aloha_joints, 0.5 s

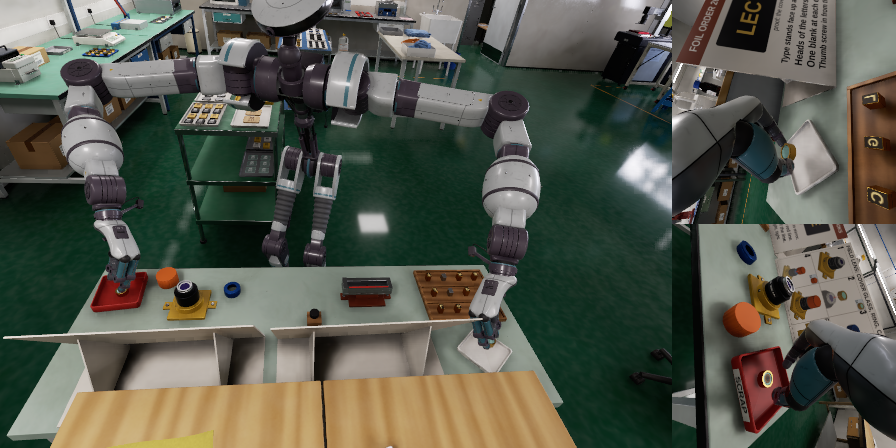R joints 114 64 -110 108 58 -27 -10, 745 -289 59, 41 -20 -89, 45 89 0, 23, tips 21 28 153, 22 89 155, 9 54 92. L joints 75 93 -73 94 84 -20 -32, 628 730 64, 24 40 -89, -87 50 -1, 12, tips 21 -36 153, 23 -83 155, 9 -55 79. Torso joints 450. Camera 1249 416 826, -77 -15 -62, -24 97 7
[1.305, 1.624, -1.278, 1.648, 1.460, -0.353, -0.567, 0.10, 0.021, -0.036, 0.153, 0.023, -0.083, 0.155, 0.009, -0.055, 0.079, 1.983, 1.119, -1.924, 1.892, 1.019, -0.466, -0.167, 0.20, 0.021, 0.028, 0.153, 0.022, 0.089, 0.155, 0.009, 0.054, 0.092, 0.450]

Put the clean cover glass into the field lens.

[1.315, 1.730, -1.208, 1.874, 1.549, -0.421, -0.680, 0.00, 0.022, -0.047, 0.151, 0.024, -0.072, 0.153, 0.009, -0.055, 0.079, 1.999, 1.125, -1.921, 1.903, 1.044, -0.483, -0.182, 0.20, 0.021, 0.028, 0.153, 0.022, 0.089, 0.155, 0.009, 0.055, 0.092, 0.450]
